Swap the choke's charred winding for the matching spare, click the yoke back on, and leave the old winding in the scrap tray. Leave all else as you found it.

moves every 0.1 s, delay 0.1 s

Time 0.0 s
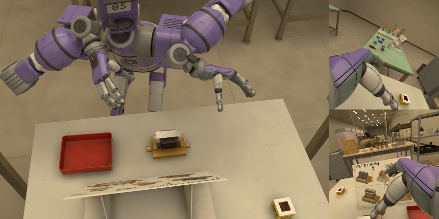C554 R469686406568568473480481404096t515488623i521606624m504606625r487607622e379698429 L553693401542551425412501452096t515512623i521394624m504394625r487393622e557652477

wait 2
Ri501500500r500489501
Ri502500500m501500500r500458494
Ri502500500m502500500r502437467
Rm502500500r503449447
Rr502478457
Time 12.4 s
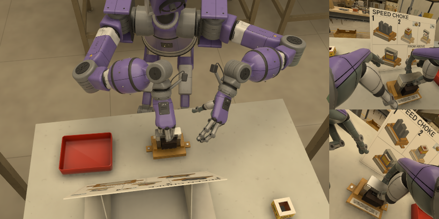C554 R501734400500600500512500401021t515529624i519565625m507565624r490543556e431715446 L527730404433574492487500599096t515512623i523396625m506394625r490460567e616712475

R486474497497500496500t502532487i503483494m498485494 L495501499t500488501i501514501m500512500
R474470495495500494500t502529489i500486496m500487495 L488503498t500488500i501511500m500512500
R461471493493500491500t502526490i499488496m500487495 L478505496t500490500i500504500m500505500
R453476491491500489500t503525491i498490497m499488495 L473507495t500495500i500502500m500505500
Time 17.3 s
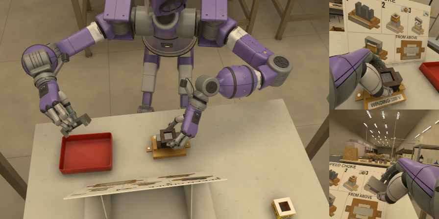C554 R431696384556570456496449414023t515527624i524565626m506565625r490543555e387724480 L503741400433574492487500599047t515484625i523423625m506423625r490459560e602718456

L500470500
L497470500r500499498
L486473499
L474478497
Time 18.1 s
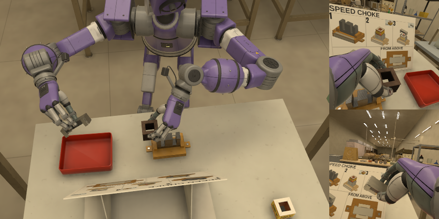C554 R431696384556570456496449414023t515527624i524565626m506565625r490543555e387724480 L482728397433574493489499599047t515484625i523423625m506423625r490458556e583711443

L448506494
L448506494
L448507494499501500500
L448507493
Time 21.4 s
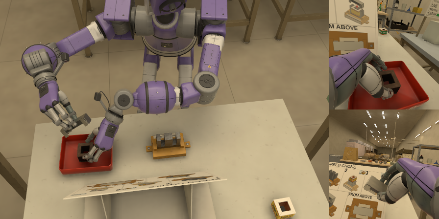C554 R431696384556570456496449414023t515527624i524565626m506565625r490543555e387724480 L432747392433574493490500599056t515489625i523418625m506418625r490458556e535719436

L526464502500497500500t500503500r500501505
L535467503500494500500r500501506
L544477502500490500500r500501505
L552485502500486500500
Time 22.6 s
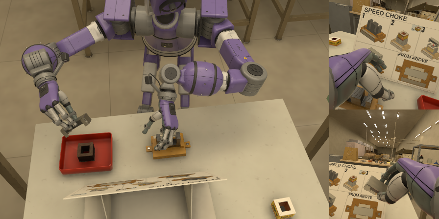C554 R431696384556570456496449414023t515527624i524565626m506565625r490543555e387724480 L494731389447572456437501578063t515492625i523415625m506415625r490460566e576712440

Rt502521494i498489497 L554504485500481500500e524499510
L553504484500482500500e521499510
L554504483499481500500e521500511
L553504482499482500500
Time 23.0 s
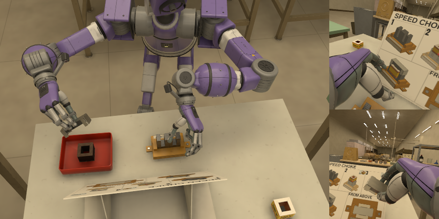C554 R431696384556570456496449414023t515527625i523565626m506565625r490543555e387724480 L520733381462571441417501556063t515492625i523415625m506415625r490460566e586712445

L552505482499483500500
L552505482500483500500
L553504481500483500500
L552504482499483500500
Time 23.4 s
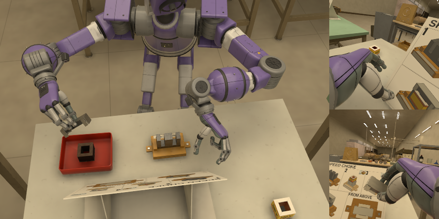C554 R431696384556570456496449414023t515527625i523565626m506565625r490543555e387724480 L542735373476571434406501534063t515492625i523415625m506415625r490460566e593713449

L552504482499484500500
L553504482499484500500
L552503483499485501500
L553503483499485501500
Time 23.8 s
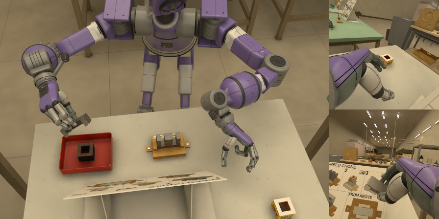C554 R431696384556570456496449414023t515527625i523565626m506565625r490543555e387724480 L562736366490570430401501515063t515492625i523415625m506415625r490460566e597714453

L552503483499485500500
L551504482499485500500
L548507480499486500500
L540509480500489500500
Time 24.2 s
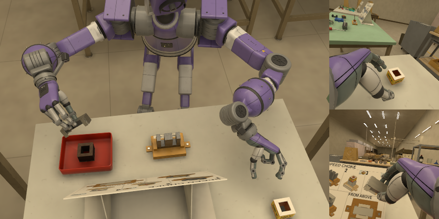C554 R431696384556570456496449414023t515527625i523565626m506565625r490543555e387724480 L587739357506570428400500492063t515492625i523415625m506415625r490460566e598715453

L526511482500493500500
L512511486
L502507492
hold
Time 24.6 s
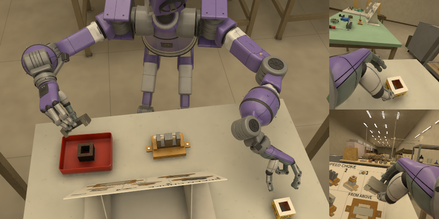C554 R431696384556570456496449414023t515527625i523565626m506565625r490543555e387724480 L592742352509570429401500487063t515492625i523415625m506415625r490460566e595716451

L499500500
hold
L500501499t500503500i500497500m500497500
L500506495500499500500
L500512489500498500500t500502500
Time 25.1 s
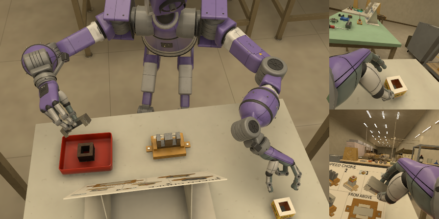C554 R431696384556570456496449414023t515527625i523565626m506565625r490543555e387724480 L592743352509570429401500487067t515494625i523413625m506412625r490460566e594717450

L501519482500497499500
L501524478500497499500e475503485
L502521480e477499486
Rm500493498 L502513485499499500500
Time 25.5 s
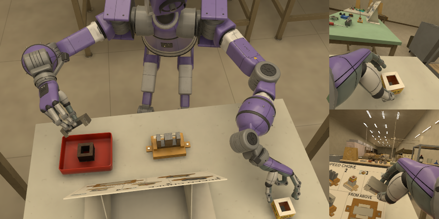C554 R431696384556570456496449414023t515527625i523565626m506565625r490543555e387724480 L593752343512570429401500483068t515495625i523412625m506412625r490460566e585718444

L502507492
hold
hold
hold
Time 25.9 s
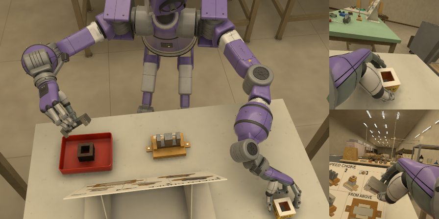C554 R431696384556570456496449414023t515528625i523565626m506565625r490543555e387724480 L593754341512569429401500483068t515495625i523412625m506412625r490460566e582719443

Lt500498500i500503500m500503500
Lt500496500i500505500m500505500
Li500505500
Lt500496500i500505500m500505500
Lt500497500i500505500m500505500
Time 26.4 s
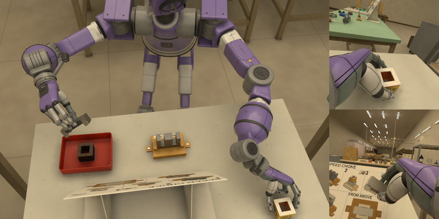C554 R431696384556570456496449414023t515528625i523565626m506565625r490543555e387724480 L593754341512569429401500483057t515490625i523418625m506418625r490460566e582719443

Lt500496500i500505500m500505500
Lt500496500i500505500m500505500
Lt500496500i501500500m500505500
Lt500496500i500499500m501500500
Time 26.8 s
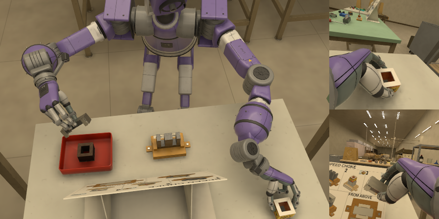C554 R431696384556570456496449414023t515528625i523565626m506565625r490543555e387724480 L593754341513569429401500483050t515487625i524421625m506422626r490460566e582719443

L499500500i500503499m500502499
Lt501488498i499507499m500507498r500500498
Lt501481497i499511499m500512497r500500497
L500499500t502479496i499511499
L500493500t502478496i499512498m500513497r500500497
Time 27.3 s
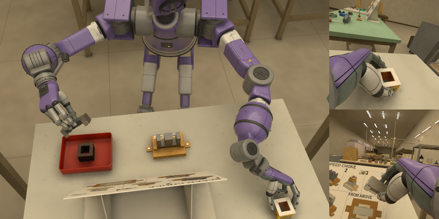C554 R431696384556570456496449414023t515528625i523565626m506565625r490543555e387724480 L593754341512569429401500483047t515485624i524423625m506423625r490460563e582719443

L499484500i499512498r500500497
L497471503500502500500
L493461506500505500500r500500497
L485459512500509500500
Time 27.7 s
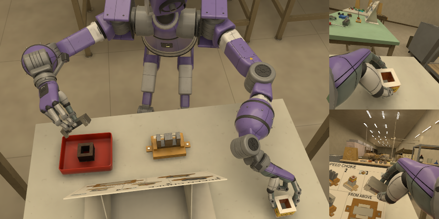C554 R431696384556570456496449414023t515528625i523565626m506565625r490543555e387724480 L591744342510570429401500486047t515485624i524424625m506424625r490460560e585714444

L477463517500513500500
L472474520500517500500r500499498
L469482522500519501500
L468487523500519501500
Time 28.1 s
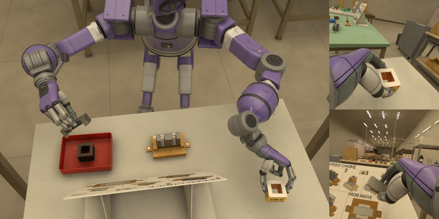C554 R431696384556570456496449414023t515528625i523565626m506565625r490543555e387724480 L578732351492569429401500512047t515485624i524424625m506424625r490459557e595710451

L468488522500519500500m499511497r500499499
L467486522500519500500
L466485523500519501500
L466484523500519501500r500499499
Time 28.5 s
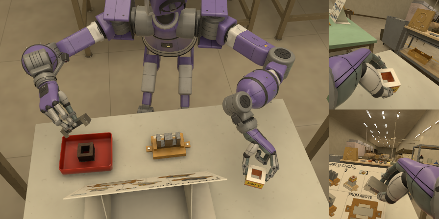C554 R431696384556570456496449414023t515528625i523565626m506565625r490543555e387724480 L563726361473569433407500538047t515485624i523424625m506424625r490458556e602709457

L466484523500520500500
L465483523500520500500
L465483523501519501500e506492507
L464483523501519501500e504492505
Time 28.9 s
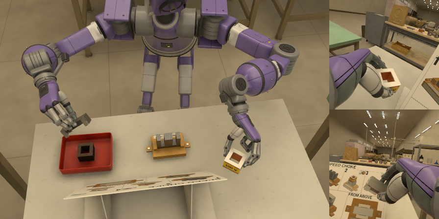C554 R431696384556570456496449414023t515528625i523565626m506565625r490543555e387724480 L550720370457569442420500560047t514485624i523424625m506424625r490457556e605707460

L465485523500519500500e503494504
R500499500 L464489523500519500500e501496502
Rt504521494m500492497 L463493524500519500500e502498502
L463498524500519501500e501499501
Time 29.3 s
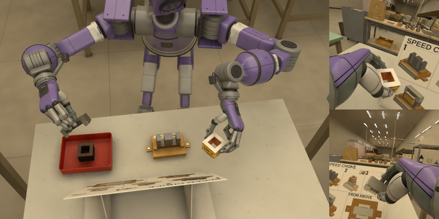C554 R431696384556570456496449414023t515528625i523565626m506565625r490543555e387724480 L532716381442570457441501581047t514485624i523424625m506424625r490457556e606705461

L464502523500519501500
L464505523500519500500
L464508523500519500500
L463512523501519500500
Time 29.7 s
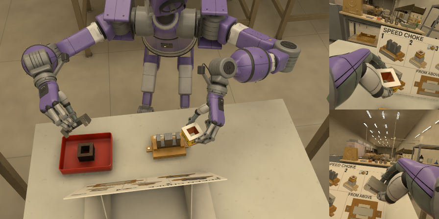C554 R431696384556570456496449414023t515527625i523565626m506565625r490543555e387724480 L516719392433570475466500594047t514485624i523424625m506424625r490457556e605706460

L465514522500518501500
L470520519500516501500
L476527515500513500500
L486525509500507500500e498509498
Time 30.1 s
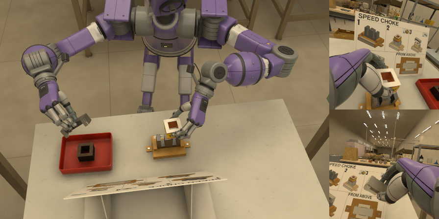C554 R431696384556570456496449414023t515527625i523565626m506565625r490543555e387724480 L504729399429570490487500599047t514485624i523424625m506424625r490457556e603710458

L495519504500503500500e499505500
L500508501
hold
hold
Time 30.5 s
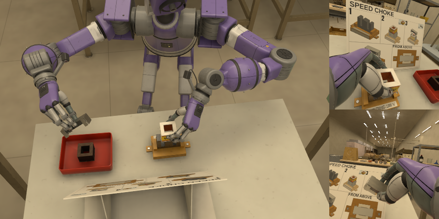C554 R431696384556570456496449414023t515527625i523565626m506565625r490543555e387724480 L503732400429570491488500599047t514485624i523424625m506424625r490457556e603712458

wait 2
L500500500500500501500
L500503500
L501505500501500502500
L501505500
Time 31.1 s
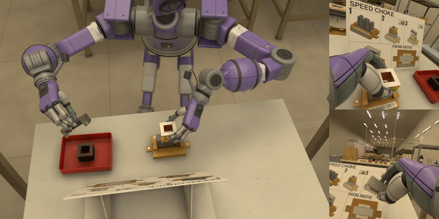C554 R431696384556570456496449414023t515527625i523565626m506565625r490543555e387724480 L503733400428569491488500599047t514485624i523424625m506424625r490457556e604713458

L500505500
L500505500
L500505501
L500504501
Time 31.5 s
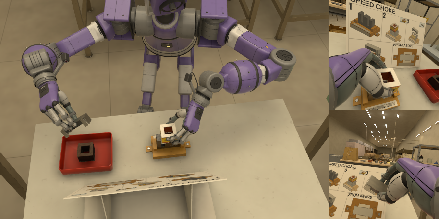C554 R431696384556570456496449414023t515527625i523565626m506565625r490543555e387724480 L503736400427568492488499599047t514485624i523424625m506424625r490457556e604714458

L500505501
L500505500
L500505500
L500504500
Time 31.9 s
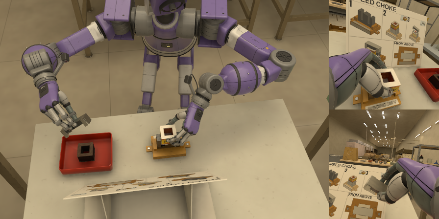C554 R431696384556570456496449414023t515527625i523565626m506565625r490543555e387724480 L503738400427568492488499599047t514485624i523424625m506424625r490457556e604715458

L500504501
L500505501
L500505500
L500505500
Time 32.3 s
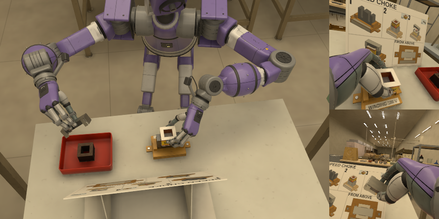C554 R431696384556570456496449414023t515527625i523565626m506565625r490543555e387724480 L503741400427568492488499599047t514485624i523424625m506424625r490457556e604717459

L500504500
L500504501
L500505501
Rt502520494 L500505500
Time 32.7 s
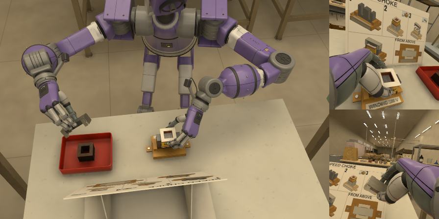C554 R431696384556570456496449414023t515527625i523565626m506565625r490543555e387724480 L503743400427568492488499599047t514485624i523424625m506424625r490457556e604718459

L500505500
L500505500
L500504501
L500503500
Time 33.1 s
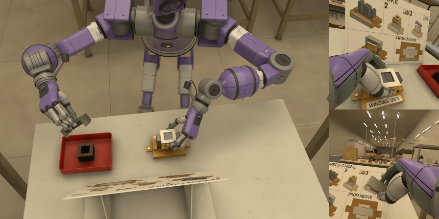C554 R431696384556570456496449414023t515527625i523565626m506565625r490543555e387724480 L503745400427568492488499599047t514485624i523424625m506424625r490457556e604719459

hold
hold
R506502502501500502500 Lt503480497i500509499m500510498
R515505503503500504500 L500500501499501500500t501492499i500504499m500504499
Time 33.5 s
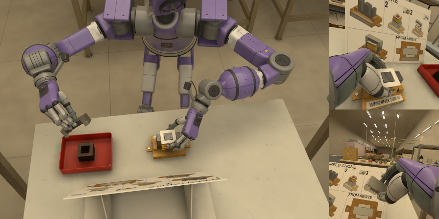C554 R431696384556570456496449414023t515527625i523565626m506565625r490543555e387724480 L503745400427568492488499599047t514485624i523424625m506424625r490457556e604719459

R528509506505500507500 Lt500501500i500499500m500499500
R539513508508500509500 L501500500500500500500m500499500
R546517510509500511500 L505496501t500501500i500498500m500498500
R550518510510500512500 L511490501t500502500i500498500m500498500
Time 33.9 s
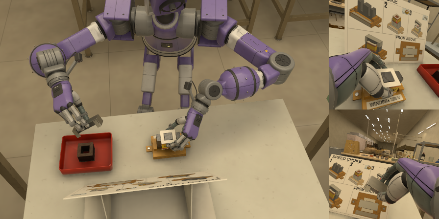C554 R444702386548580463501457410023t515527625i523565626m506565625r490543555e390722475 L503745400427568492488500599050t515487625i524422625m506422625r490457556e605719460

R551518511510500513500 L519481503t500504500i500495500m500495500
R552517511510500513500 L527475504t500509500i500491500m500491500r500502505
R551518510510500513500 L532471508r500503506
R550518510510500512500 L534469513t500504500r500503507
